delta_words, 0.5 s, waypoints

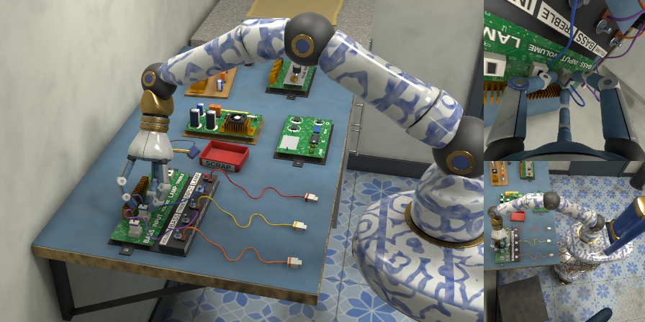R -194 785 998, -12 85 -51, -19 -53 -83, 29, tips 0 -21 146, 19 11 146, -20 12 145. Base. Camera 830, 0 56 83, 100 -1 0

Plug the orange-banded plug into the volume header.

R right 1 up 9 away 4 tipaway 0 close 2t500501501i499500500m501499501 B501499500
